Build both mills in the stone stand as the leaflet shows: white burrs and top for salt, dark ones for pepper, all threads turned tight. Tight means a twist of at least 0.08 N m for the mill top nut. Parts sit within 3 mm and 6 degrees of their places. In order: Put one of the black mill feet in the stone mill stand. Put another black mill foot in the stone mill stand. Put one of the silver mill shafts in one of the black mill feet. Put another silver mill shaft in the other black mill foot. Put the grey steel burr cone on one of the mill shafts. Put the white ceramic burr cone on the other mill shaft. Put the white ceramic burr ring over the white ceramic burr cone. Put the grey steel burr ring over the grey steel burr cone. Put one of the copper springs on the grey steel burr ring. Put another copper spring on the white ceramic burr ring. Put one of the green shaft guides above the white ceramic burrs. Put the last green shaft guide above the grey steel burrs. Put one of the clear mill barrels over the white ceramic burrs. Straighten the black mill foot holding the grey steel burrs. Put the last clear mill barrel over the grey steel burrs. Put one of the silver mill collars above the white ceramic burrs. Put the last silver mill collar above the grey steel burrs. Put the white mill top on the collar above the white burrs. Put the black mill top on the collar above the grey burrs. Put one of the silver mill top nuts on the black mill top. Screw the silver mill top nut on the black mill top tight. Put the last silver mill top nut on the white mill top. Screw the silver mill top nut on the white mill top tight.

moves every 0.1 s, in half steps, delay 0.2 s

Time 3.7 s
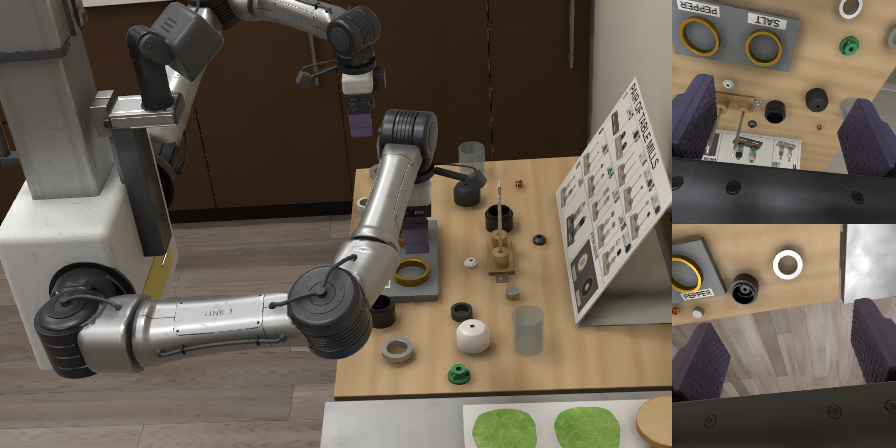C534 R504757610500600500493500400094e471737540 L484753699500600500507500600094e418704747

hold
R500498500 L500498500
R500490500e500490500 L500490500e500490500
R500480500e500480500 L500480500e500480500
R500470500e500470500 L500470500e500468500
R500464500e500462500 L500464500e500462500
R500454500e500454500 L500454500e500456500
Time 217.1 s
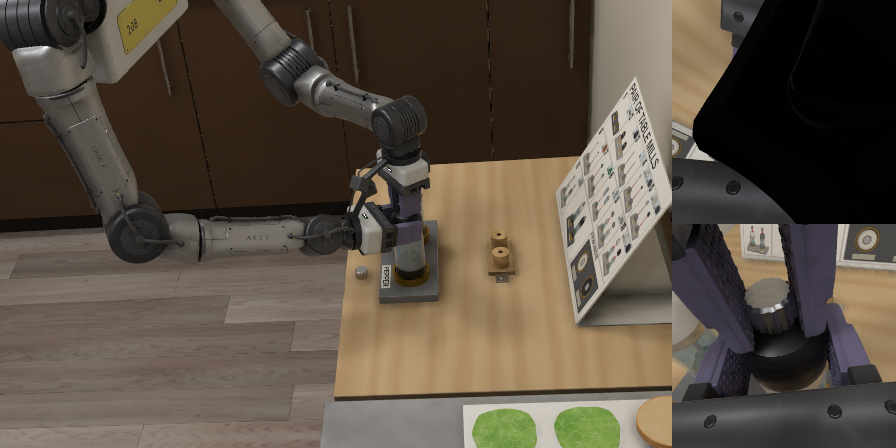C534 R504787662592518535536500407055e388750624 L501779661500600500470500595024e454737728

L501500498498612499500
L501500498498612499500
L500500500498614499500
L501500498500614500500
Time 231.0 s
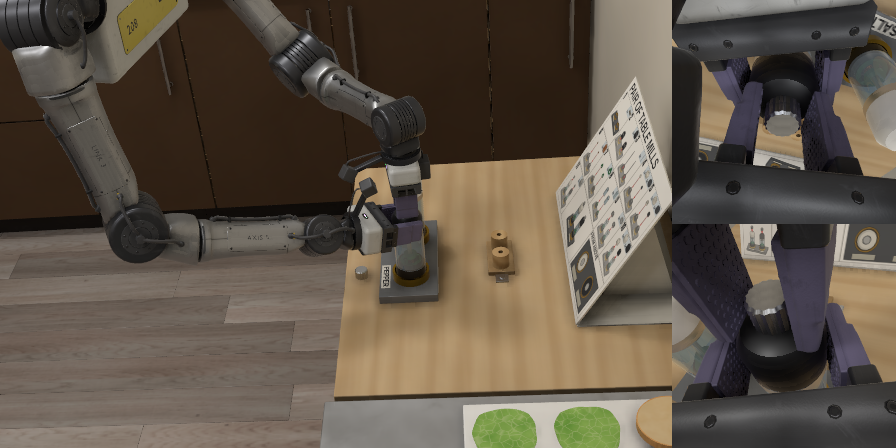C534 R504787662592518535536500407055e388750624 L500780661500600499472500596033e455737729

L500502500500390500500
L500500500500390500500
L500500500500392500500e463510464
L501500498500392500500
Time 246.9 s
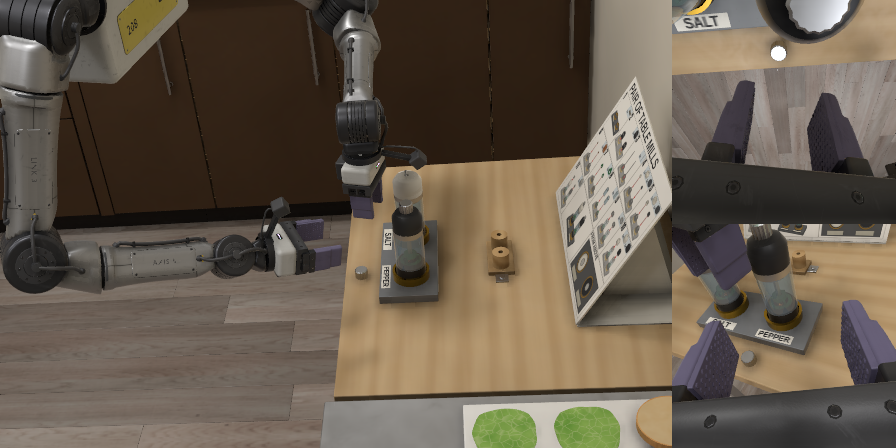C534 R463779640592518535536500407080e346744601 L481787668500600500484500401043e477720747

L479606508500456500500
L489592506500478500500
L497568503
L499534497
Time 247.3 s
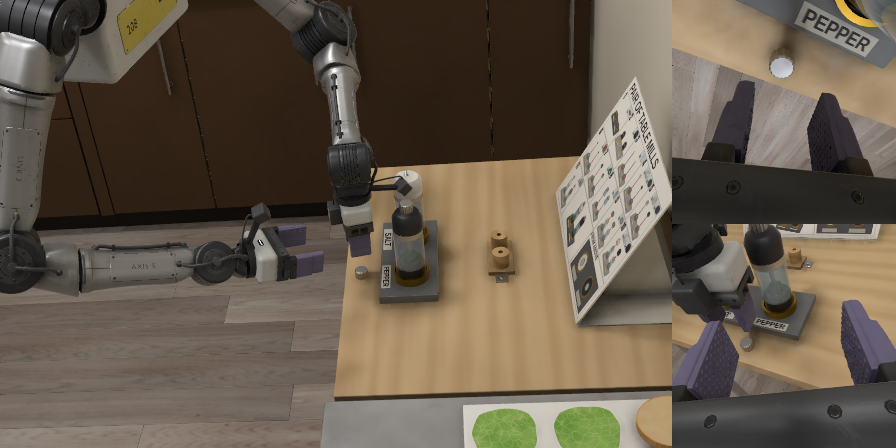C534 R459779637592518535536500407080e343742600 L476808670499600500519500402043e466730744

L500510500
R500500500
hold
L493494501
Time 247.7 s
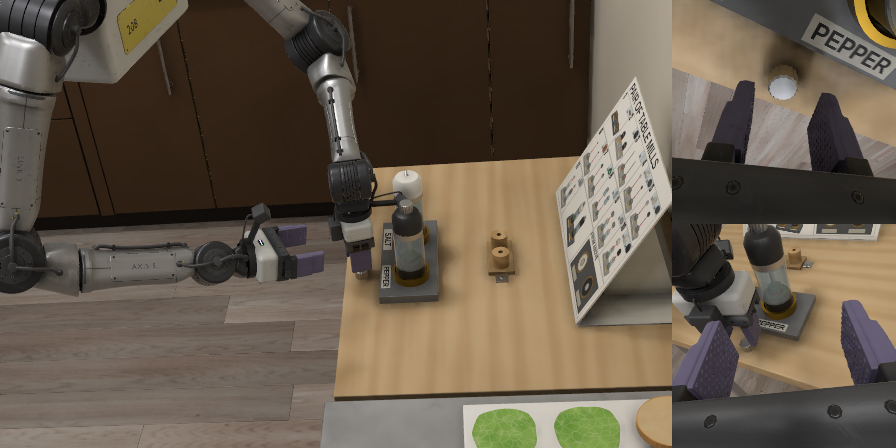C534 R459779637592517535536500407080e343742600 L476813669500600500519500402043e465731742

L473478502
L450460505
L430446507
L421438507
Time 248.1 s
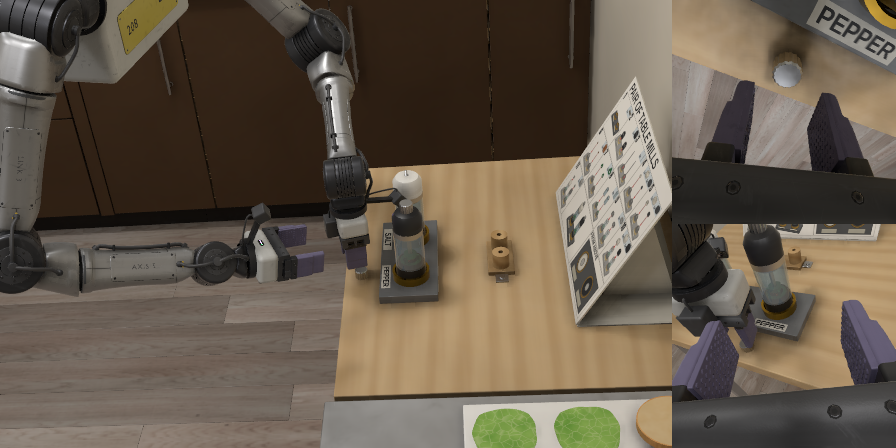C534 R459779637592518535536500407080e343742600 L471808670500600500519500402043e465731745

L416434508
L414432507
L414434507
L419438506
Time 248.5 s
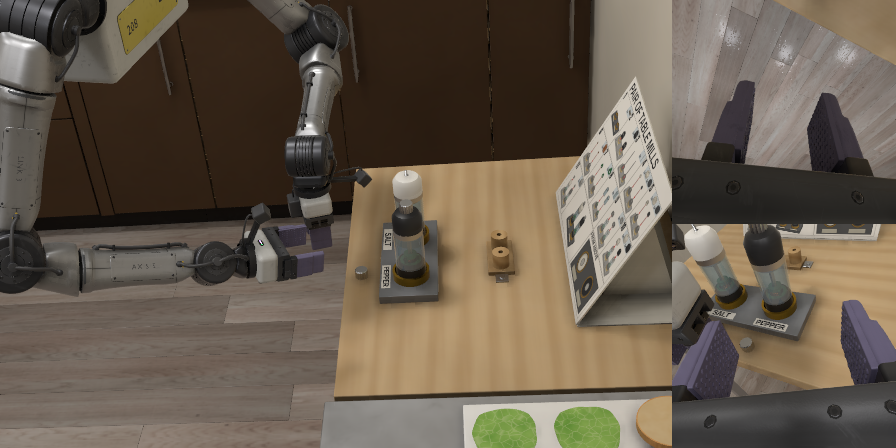C534 R459779637592518535536500407080e343742600 L454795671500600500519500402043e464732751

L430446505
L452462505500490500500
L487490505500466500500
L516514509500436500500
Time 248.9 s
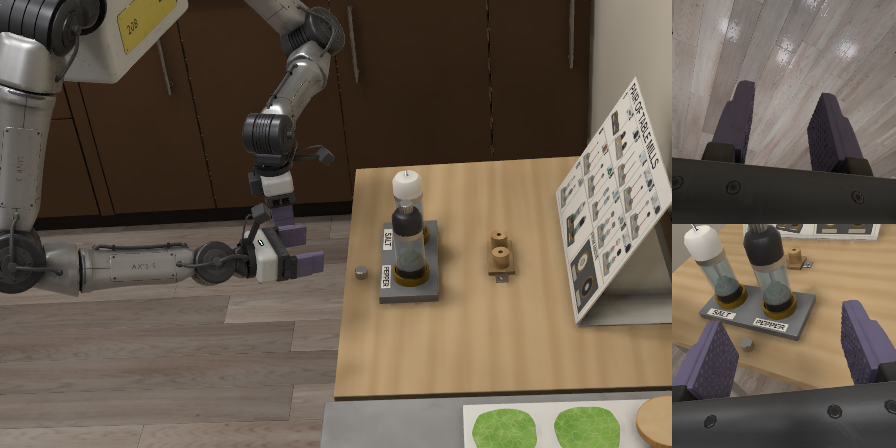C534 R459779637592518535536500407080e343742600 L441784672500600499521499402043e461734751

L534526512502412501500
L538530512500400500500
L540532513500394500500
L539532515500392500500
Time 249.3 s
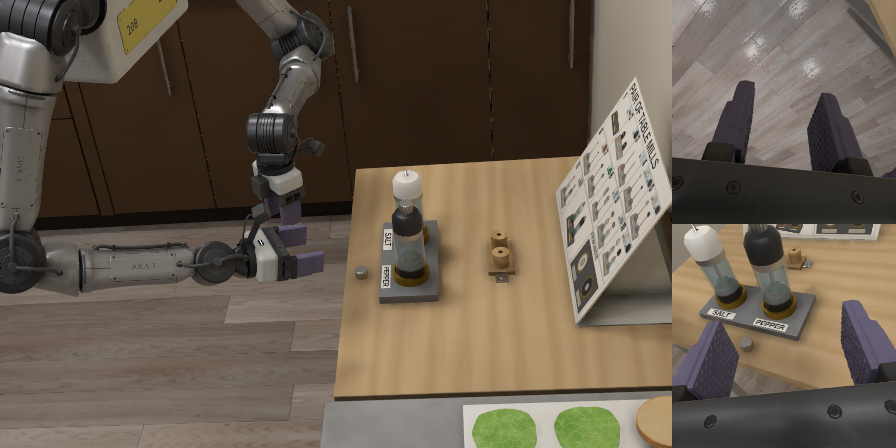C534 R459779637592518535536500407080e343742600 L446788674500600500570500429043e454738756

L541532516500392500500
L542532514501392498500
L540532513501394498500
L540530513498394499500
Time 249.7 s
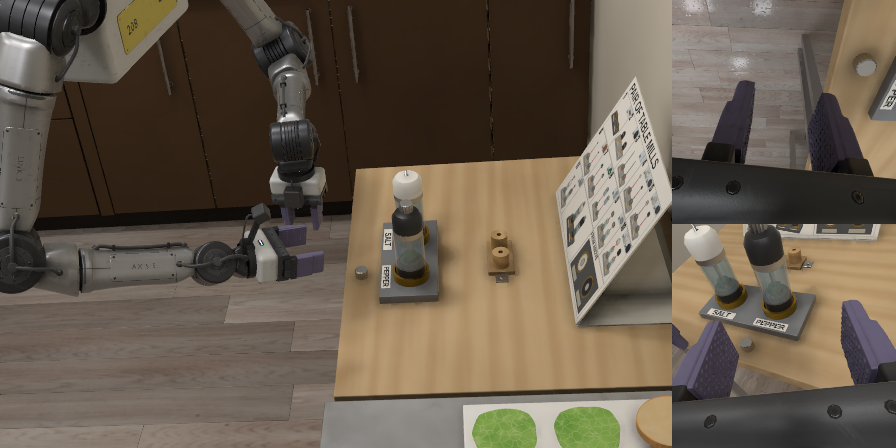C534 R459779637592518535536500407080e343742600 L454795677500600500600500498043e443744758

L542530514498392499500
L542530514500392500500
L540532513501394498500
L536530511501400498500
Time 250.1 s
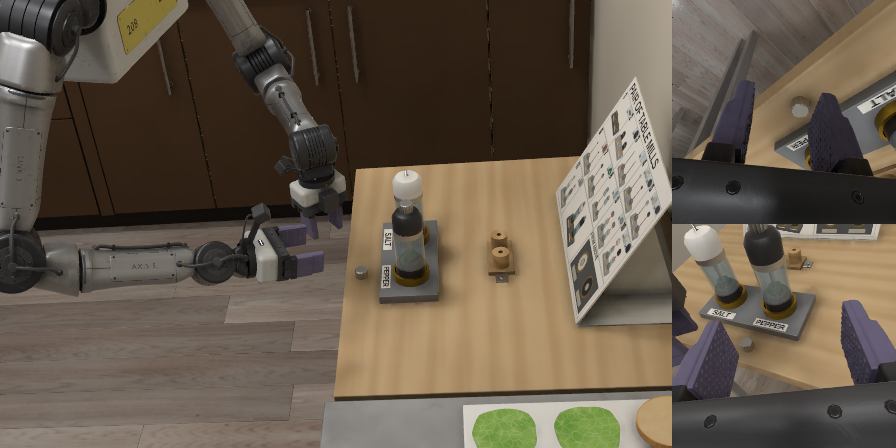C534 R459779637592518535536500407080e343742600 L463801680500600500573500568043e432748756

L532526512500412500500e469510476
L528518501500436500500
L526512481501466498500
L523508457
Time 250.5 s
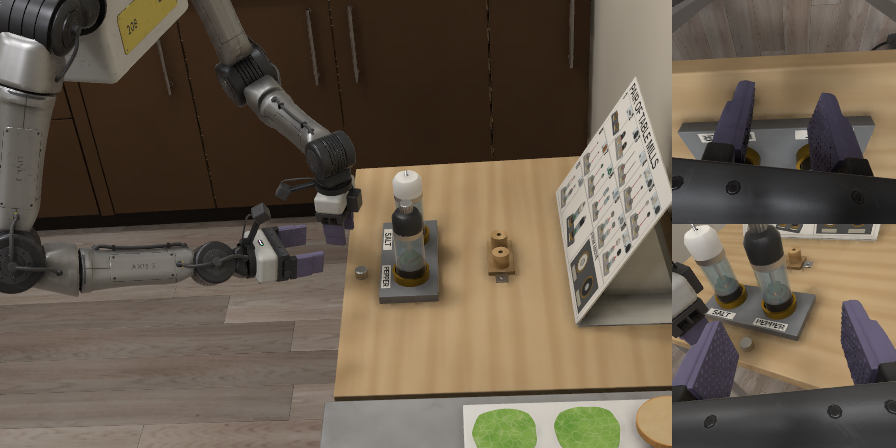C534 R459779637592518535536500407080e343742600 L470807683500600500520500598043e425750751

L528508440
L528514440
L521524457
L509528478
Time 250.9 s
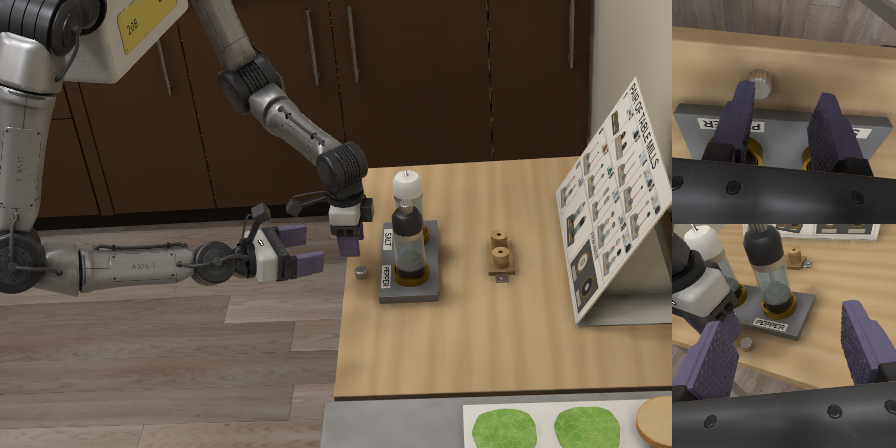C534 R459778637592518535536500407080e343742600 L475809672500600500516500599043e430749739

L502518494
hold
hold
hold
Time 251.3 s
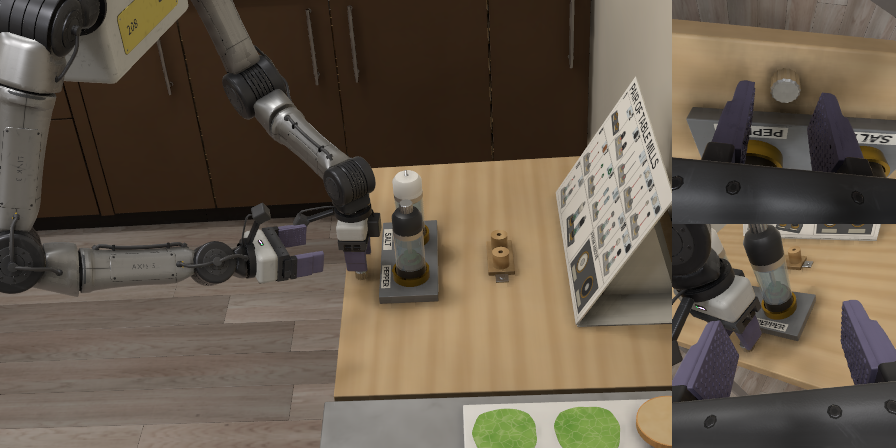C534 R459779637592518535536500407080e343742600 L476813669500600500516500599043e431748735

hold
L502516501500492500500
L504532502500486500500
L502542501500486500500
L502540501500492500500
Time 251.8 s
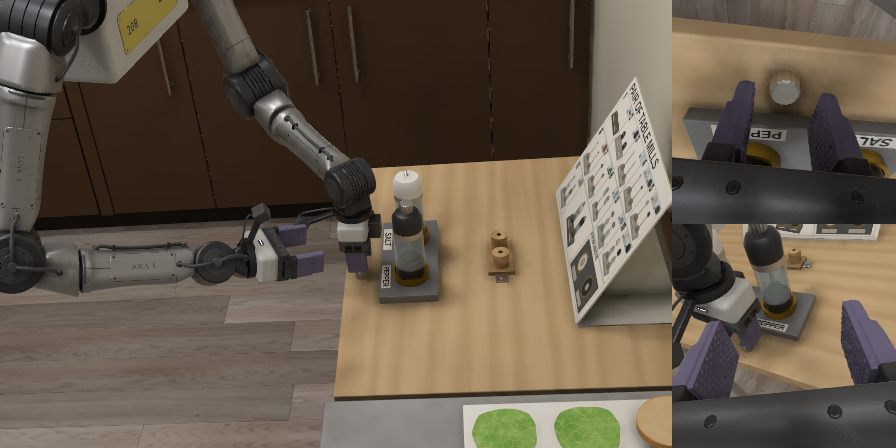C534 R459779637592518535536500407080e343742600 L477816670500600500511500599043e431748734

L500526500
hold
hold
L500500500
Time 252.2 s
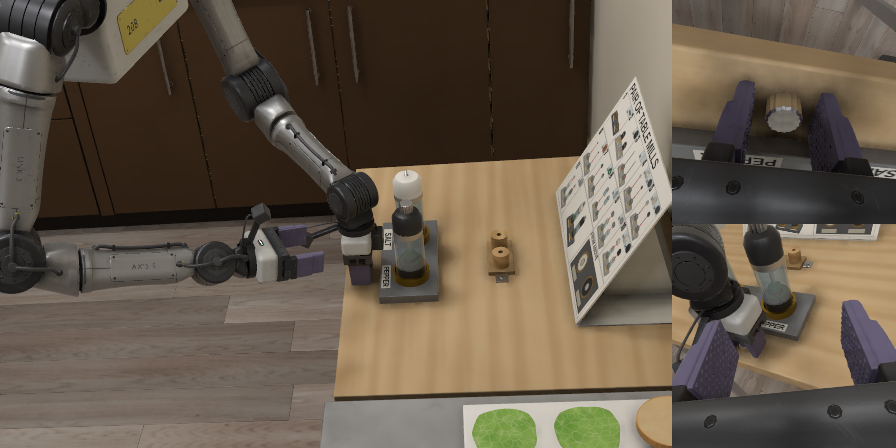C534 R459779637592518535536500407080e343742600 L477821670500600500508500600043e431748732

L500500500500500500471
hold
hold
hold
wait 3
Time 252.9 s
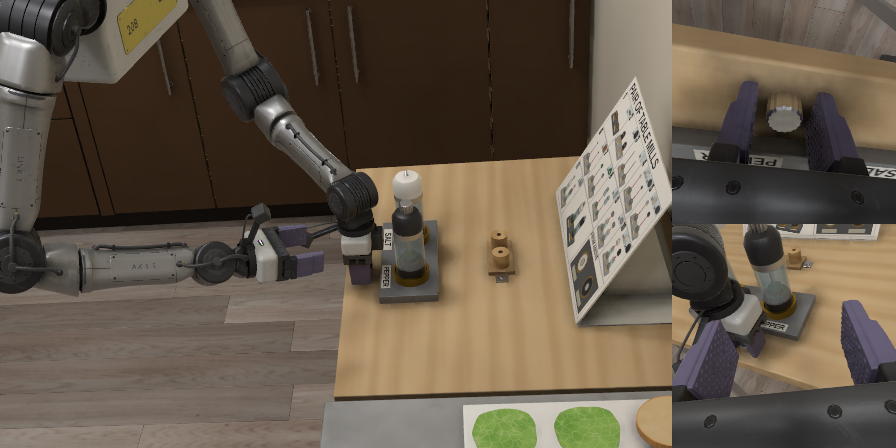C534 R459779637592518535536500407080e343742600 L477821670500600500508500600030e431748732

hold
L500496500
L500474500500496500500
L502448501500492500500
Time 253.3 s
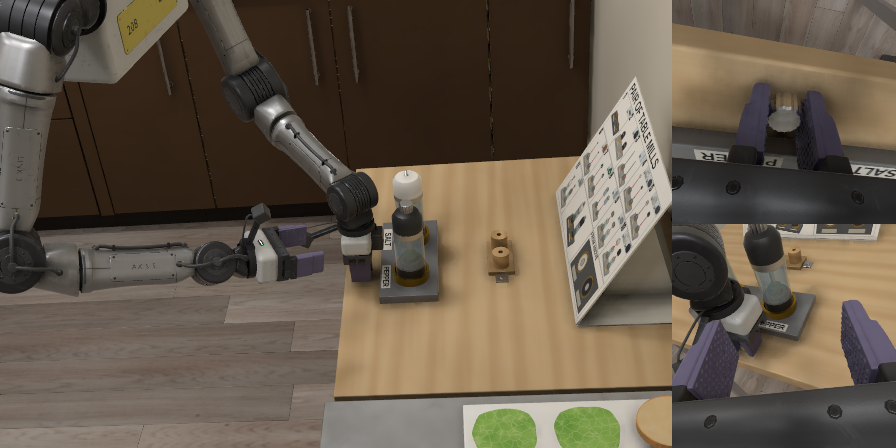C534 R459779637592518535536500407080e343742600 L477821670500600500508500600024e431748732

L502422501500484500500
R502500505 L503406503500476500500
R514502528 L505396504500472500500e494502513
R528504556498498499500 L508394506500472500500
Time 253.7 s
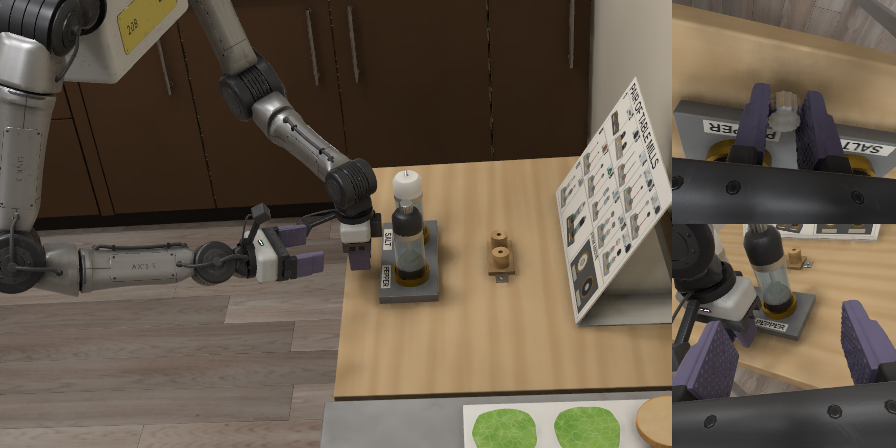C534 R459779637592518535536500407080e343742600 L477809670500600500500500600024e428749735

R544506584500496500500 L515394511500472500500
R550510597500494500500 L520398515500470500500
R553510605500494500500 L528402521502470501500
R553510605500494500500 L538410527501472503500
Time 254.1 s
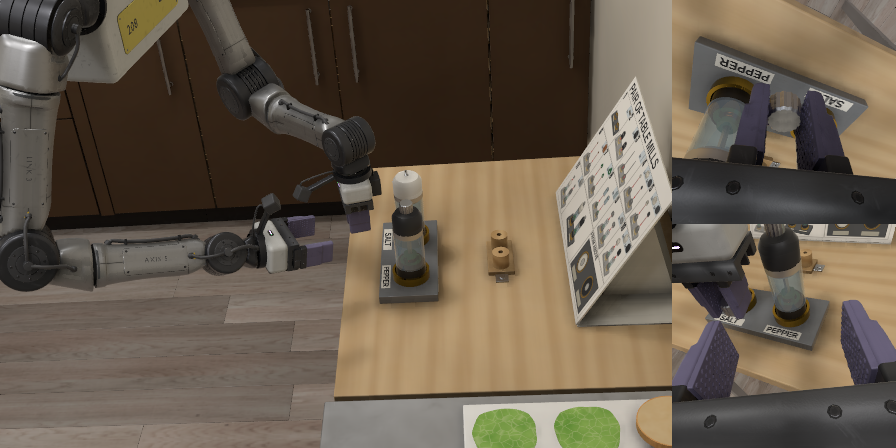C534 R465780649591517537538500407080e351747608 L479788672501600499480501598024e428749736

R557508605500494500500 L554428541499472502500
R562510599500494500500 L568450553500472500500
R574514591 L578478562503470499500
R584516582500496500500 L581500561500472500500
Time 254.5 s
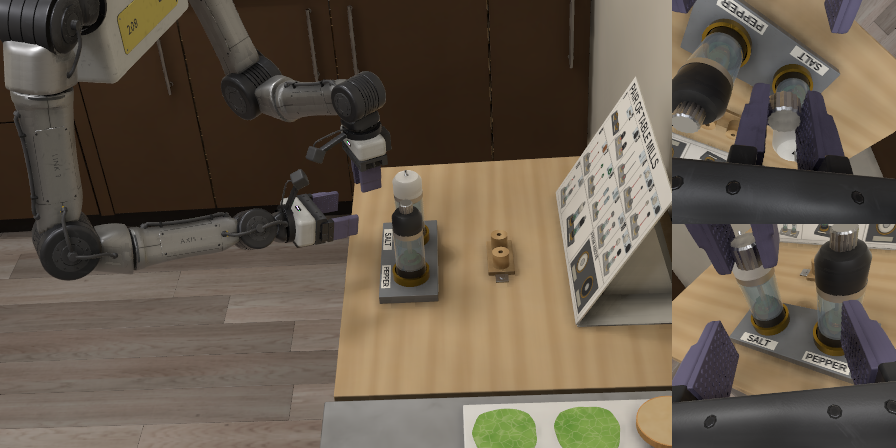C534 R477782671590517541541500409080e365752623 L488771678500600499460501592024e433748735

R593518566500496500500 L568516553500476500500
R594518554499496502500 L554518541500482500500
R580514541 L530512522501490498500
R561512531
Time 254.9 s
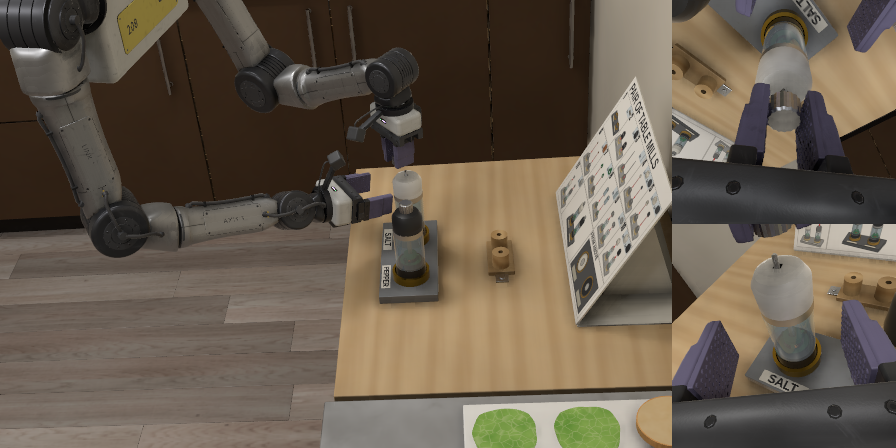C534 R494785687589516543544500410080e385751637 L502771691500600500444500583024e439746738

R530508515
R511504505
hold
hold
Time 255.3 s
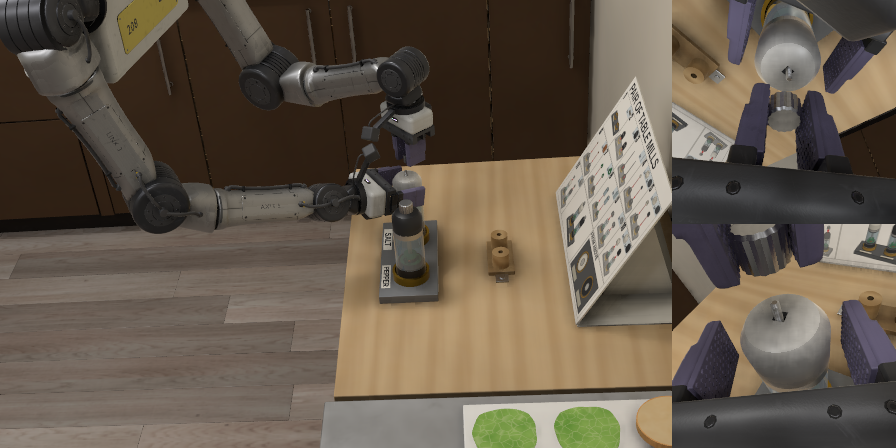C534 R505787693588517544545500410080e394748643 L505772692500600500442500581024e440746738

R501500498 L491510496
L483518493e489504504
R500500496 L483522493e491504505
L494520498
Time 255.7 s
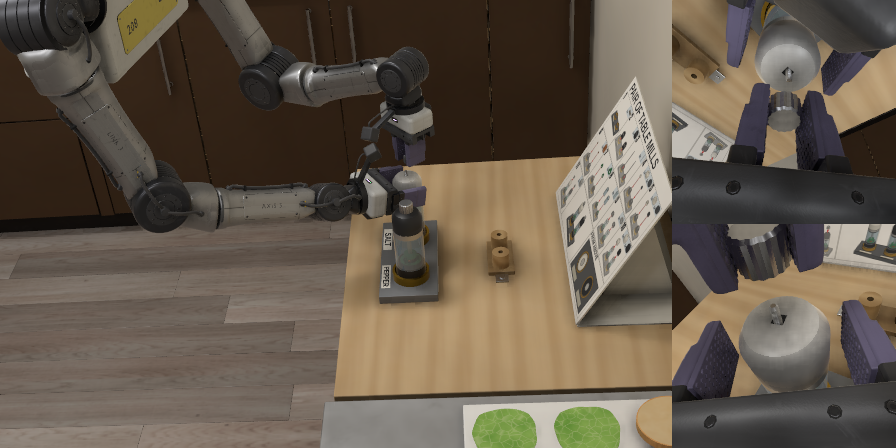C534 R505787692588517544544500410080e395748643 L504774692500600500442500581024e438746738

L500522500
L502520501
L500514500
hold
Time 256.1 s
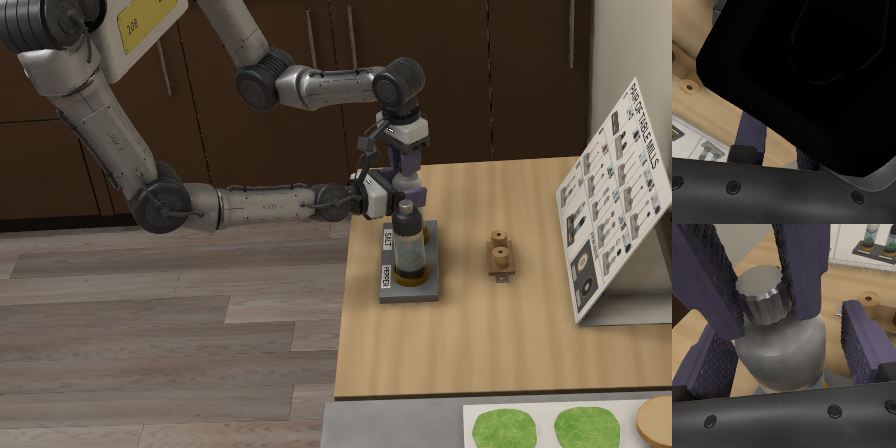C534 R505787692588517544544500410080e394748642 L503778691500600500442500581024e437747739

hold
hold
R500500500500500500465
hold
hold
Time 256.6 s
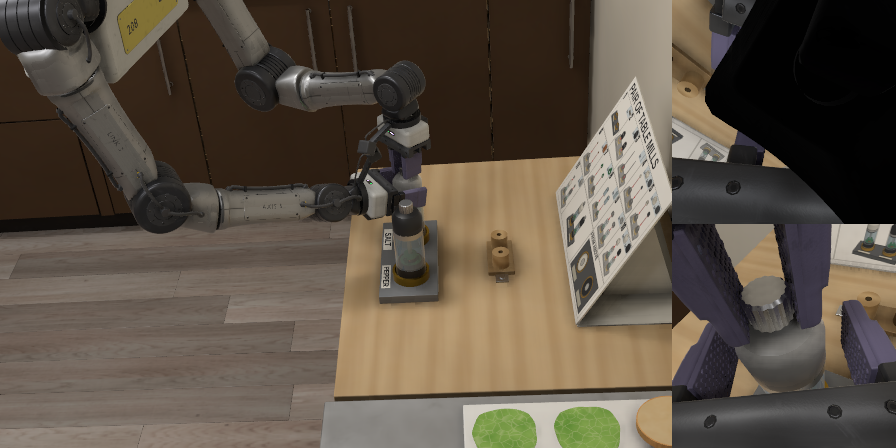C534 R505787692588517544544500410080e395748643 L503778691500600500442500581024e438747739

hold
hold
hold
hold
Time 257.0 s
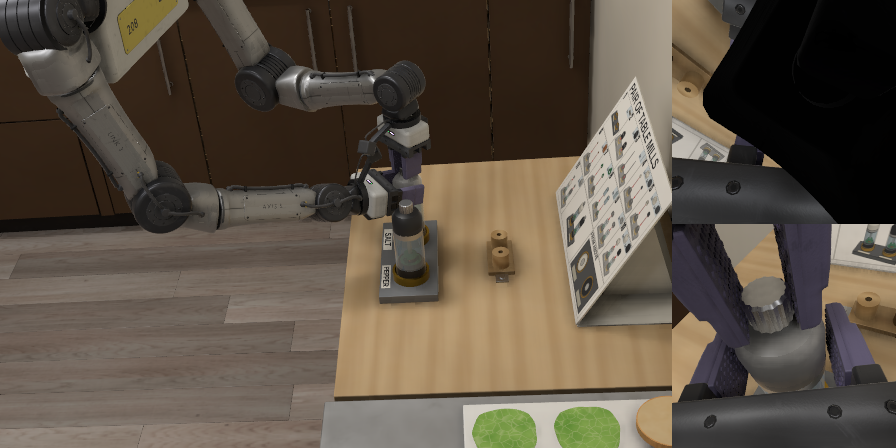C534 R505787692588517544545500410055e395748643 L503778691500600500442500581024e438747739

hold
R500500500 L499506502500508500500
R499500502 L498506504500522500500
L498506504500550500500
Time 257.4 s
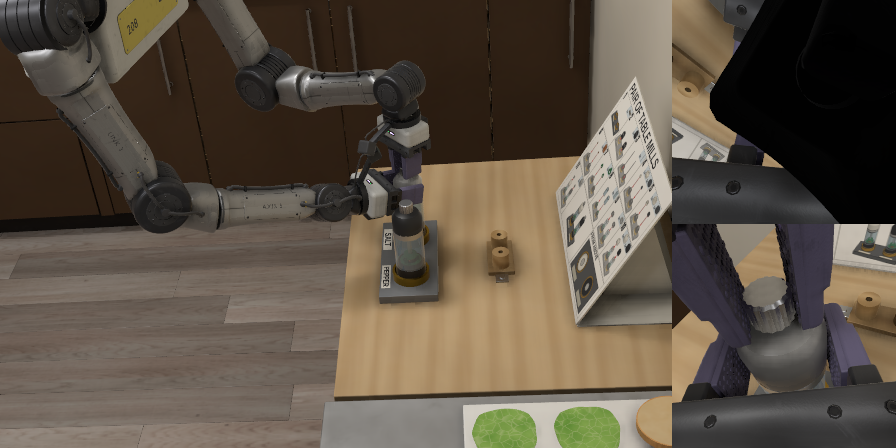C534 R505787692588517544544500410055e395748643 L503778691500600500443500582024e438746739

L498506504500584500500
R499500502 L499506502500606500500
L499506502500614500500
L497506503502616501500
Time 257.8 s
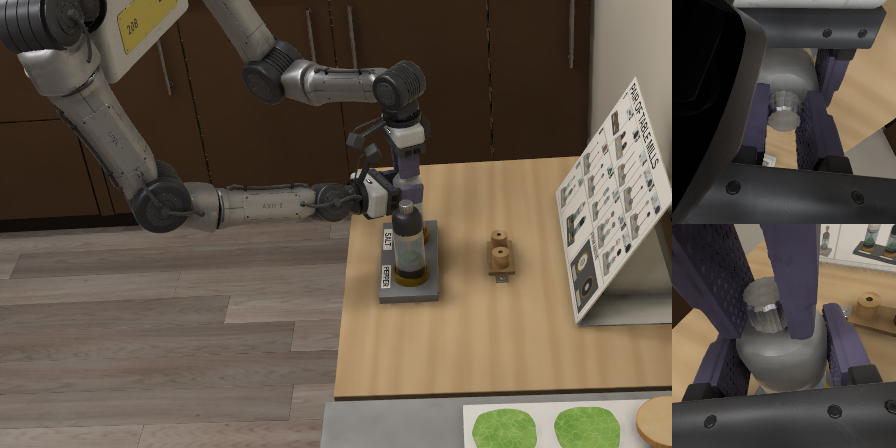C534 R505787692588517544544500410055e395748643 L503778691501600499491501600024e443745746

L497506503502616501500
L498506504502616501500
L498506504502616501500
L498506504502616501500
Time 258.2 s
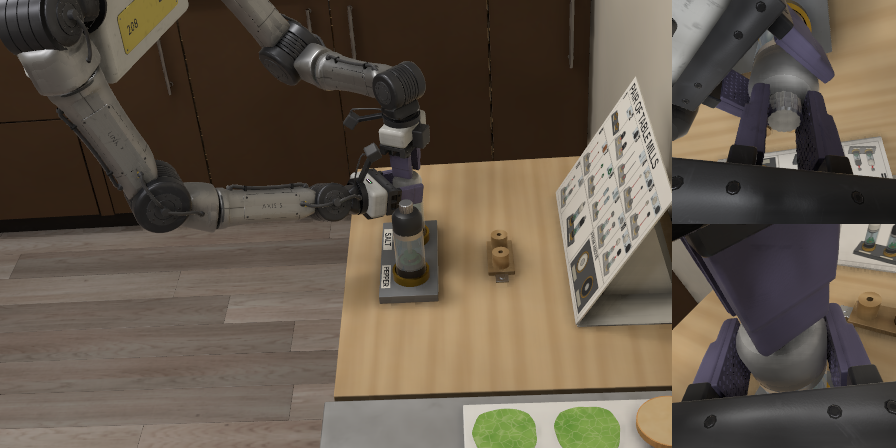C534 R505787692588517544544500410055e394748643 L503778691500600499566500575024e452739756

L498506504503616499500
L499506502500616500500
L499506502500616500500
L498506504500614500500
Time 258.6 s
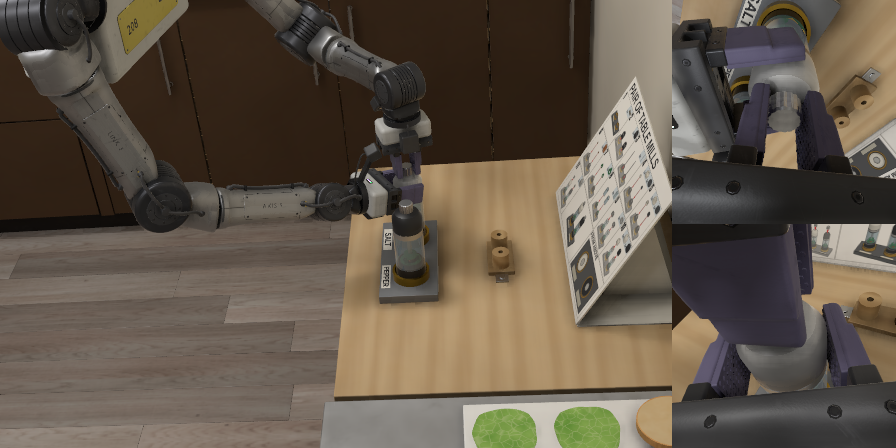C534 R505787693588517544544500410055e395748643 L503779691500600499600500504024e461733762

L497506503501614498500
L498506504501616498500
L499506502502616501500
L499506502502616501500
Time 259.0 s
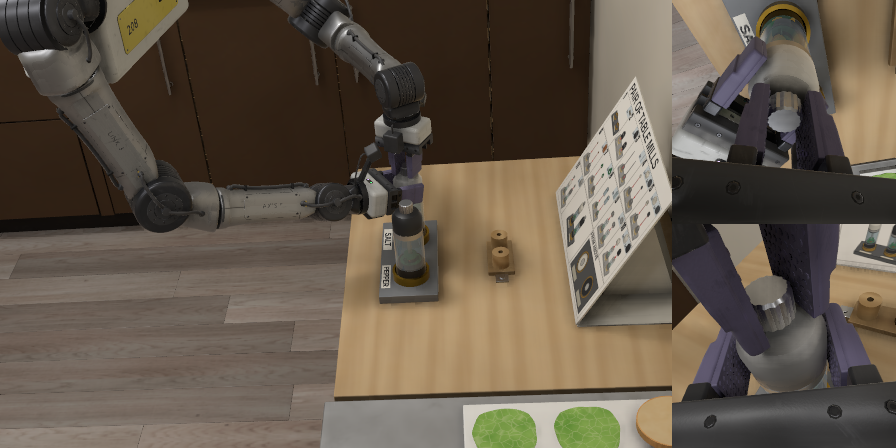C534 R505787693588517544544500410055e395748643 L503779691501600499572499430024e468726765

L498506504502616501500
L498506504500616500500
L498506504503616499500
L498506504503616499500
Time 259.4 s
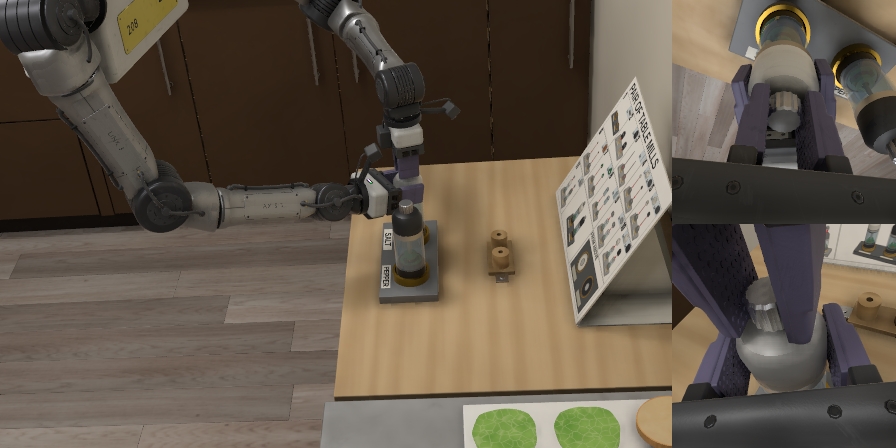C534 R506787692588517544544500410055e395748643 L503779691500600499499499400024e474719767

L498506504503616499500
L498506504502592501500
L498506504503548499500
hold
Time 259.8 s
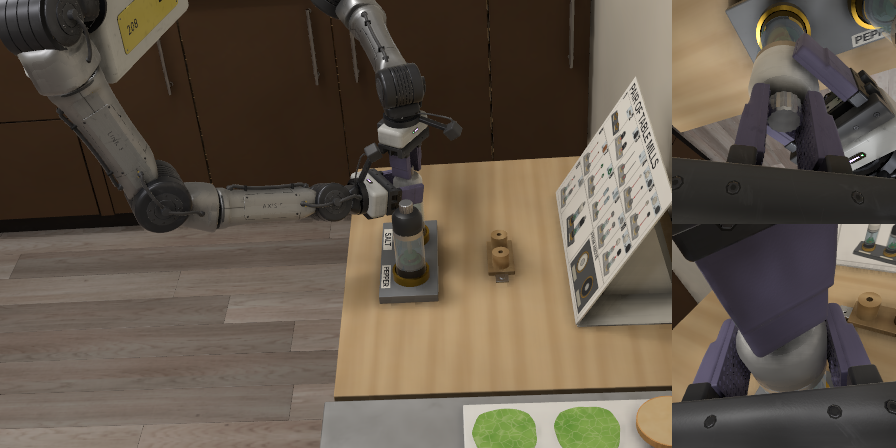C534 R505787692588517544544500410055e395748643 L503779691500600499430499428024e478713767

hold
hold
L500500500500500500500
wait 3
L500500500500500500510
hold
hold
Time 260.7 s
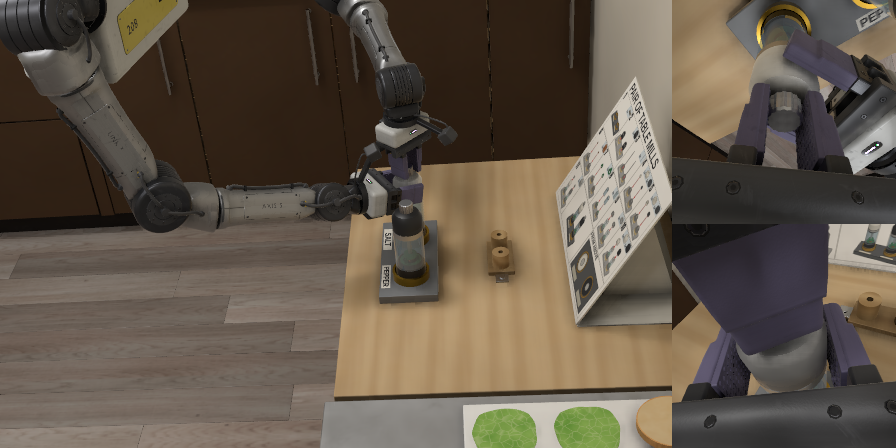C534 R505787693588517544544500410055e395748643 L503779691500600499426499433024e479713767

hold
hold
hold
L499502502500494500500
L499504502502480501500
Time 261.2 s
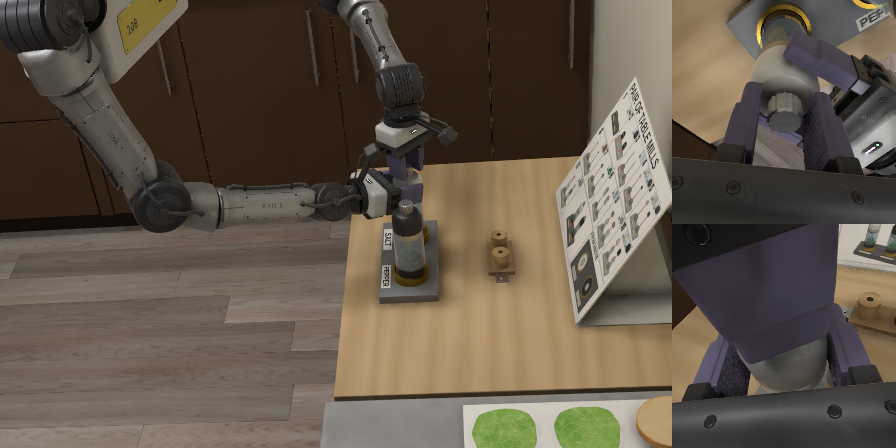C534 R505787693588517544544500410055e395748643 L503779691500600499426499433034e479713767

L498504504502456501500
L497502501500424500500
L497502501500398500500
L500502500500386500500
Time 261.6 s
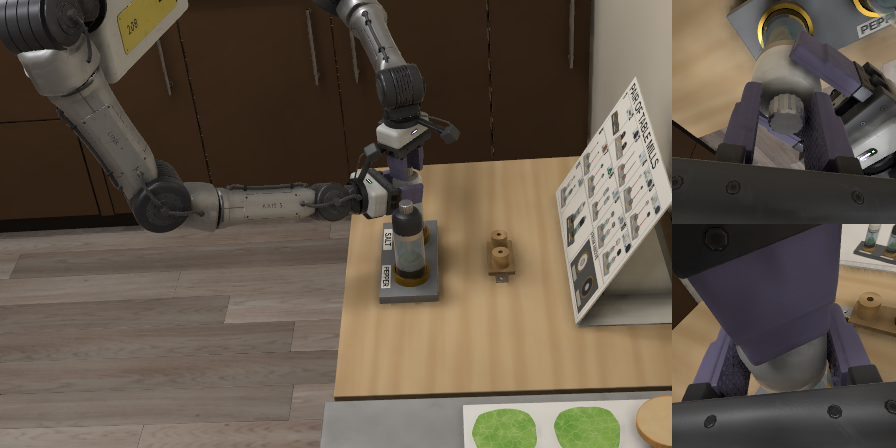C534 R505787693588517544544500410055e395748643 L502779692500600500442500418034e477715768

L501502498500384500500
L500500500500384500500
L500500500502384501500
L500500500500384500500
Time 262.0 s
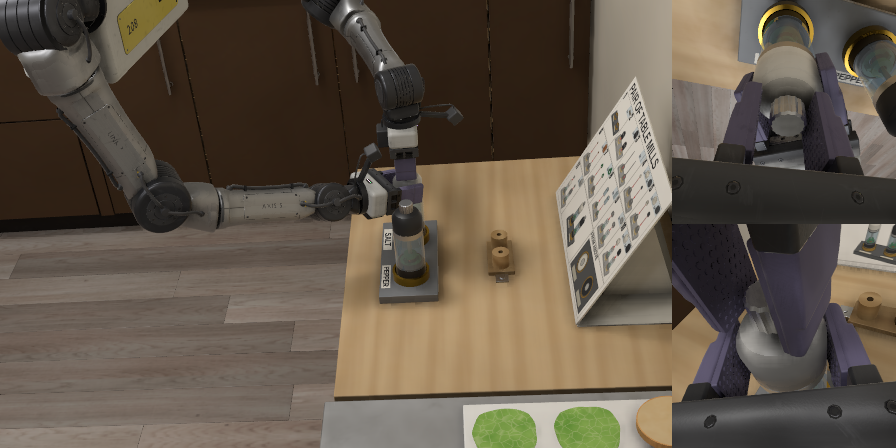C534 R505787693588517544544500410055e395748643 L502779691500600499518499402034e472721767

L501500498500384500500
L500500500500384500500
L500500500500386500500
L500502500502386501500
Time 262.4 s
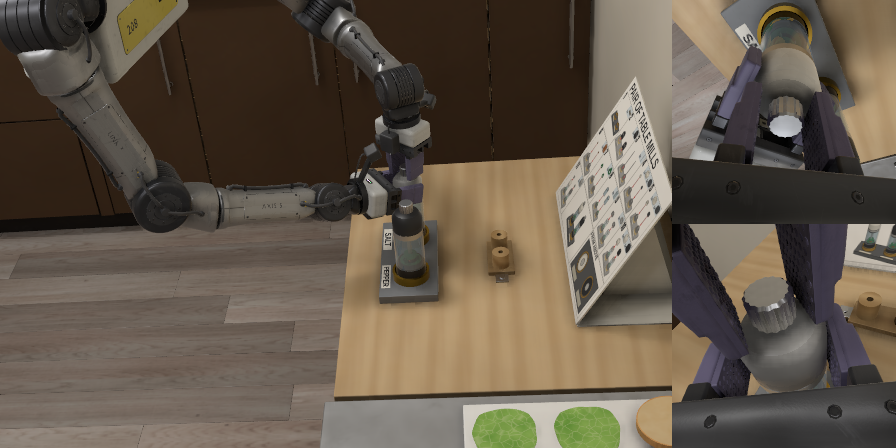C534 R505787693588517544544500410055e395748643 L503779692500600499585500447034e466728765

L500500500502384501500
L498500499500384500500
L498500499501384498500
L500502500500386500500e453536467
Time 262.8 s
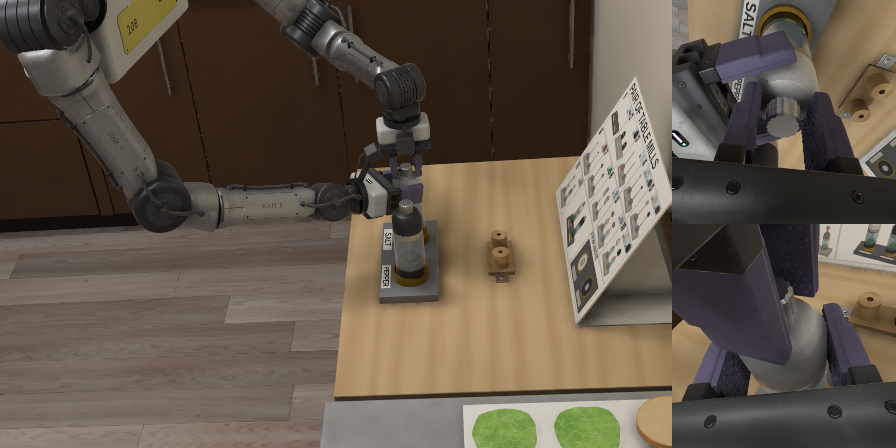C534 R505787693588517544544500410055e395748643 L503779691500600500597500526034e458734761

L500500500500386500500
L500500500500384500500
L501500498501384498500
L501500498500384500500
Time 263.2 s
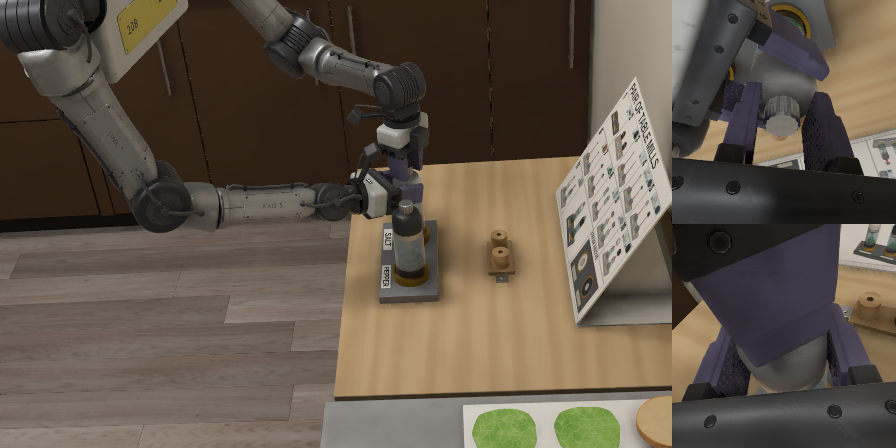C534 R505787693588517544544500410055e395748643 L502779692500600499547501588034e449741753

L498500499500386500500
L500500500502386501500
L500500500502386501500
L500502500500384500500
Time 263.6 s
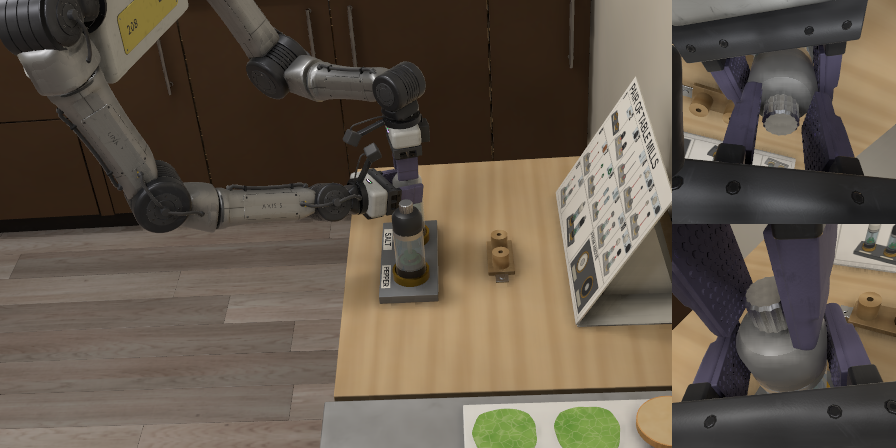C534 R505787693588517544544500410055e395748643 L502779691500600499468501595034e440746743

L500500500501384498500
L500500500501384498500e463504438
L501498498500386500500
L500500500500386500500
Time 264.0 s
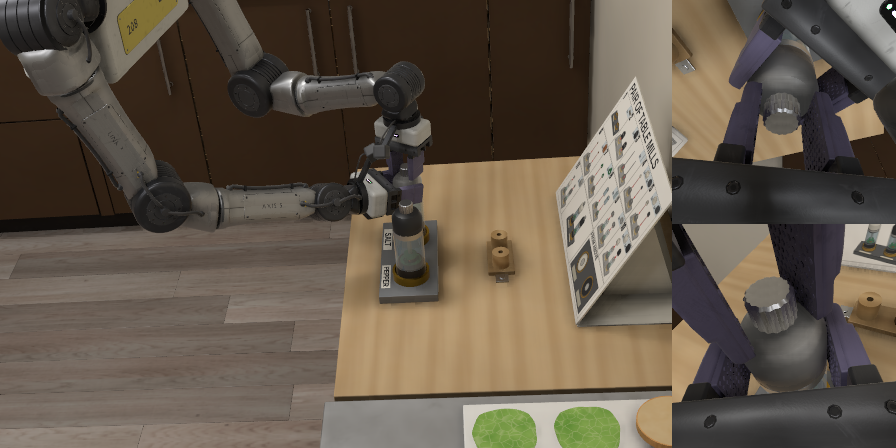C534 R505787693588517544544500410055e395748643 L502779692500600500408500540034e431748730

L498500499502386501500e475492446
L498500499502386501500e492496479
L502500501501402498500e500500500
L502500501501444498500
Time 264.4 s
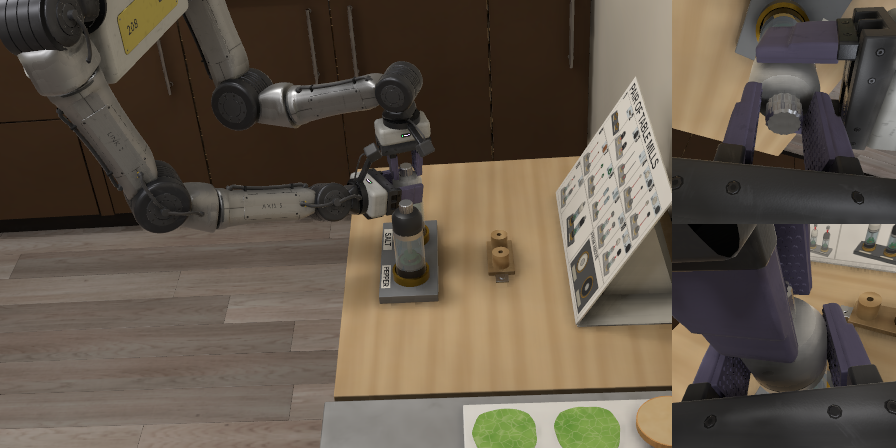C534 R505787692588517544544500410055e395748643 L502779691499600500408499461034e427747720

hold
L501498498500498500500
hold
hold
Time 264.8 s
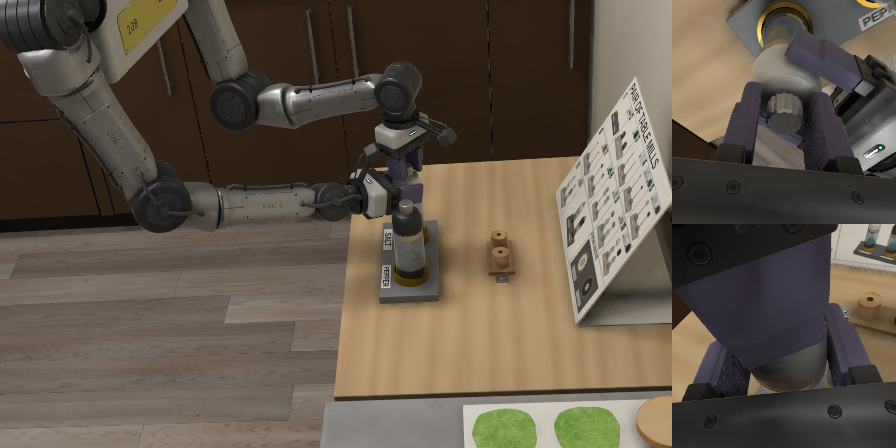C534 R505787693588517544544500410055e395748643 L502779692500600500427500431034e426747720

hold
L500500500500500500466
hold
hold
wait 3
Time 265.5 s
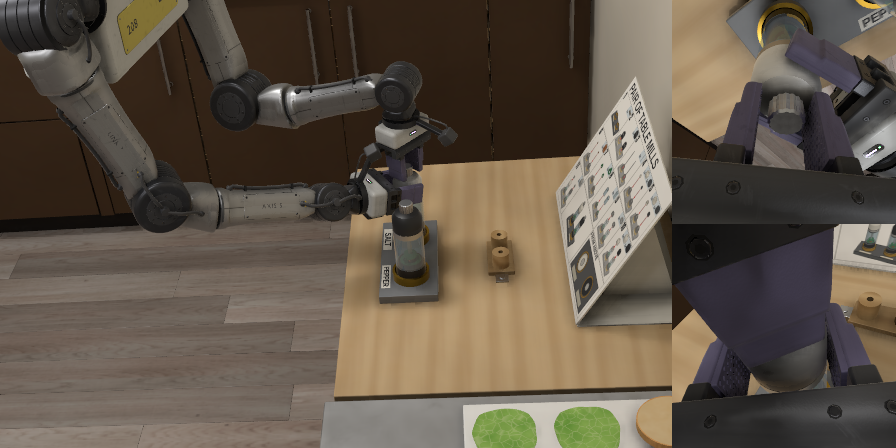C534 R505787693588517544544500410055e395748643 L502779692500600500427500431026e427747720

L500500500500516500500
L500500500500556500500e518506538
L500500500500594500500
L502500501500610500500
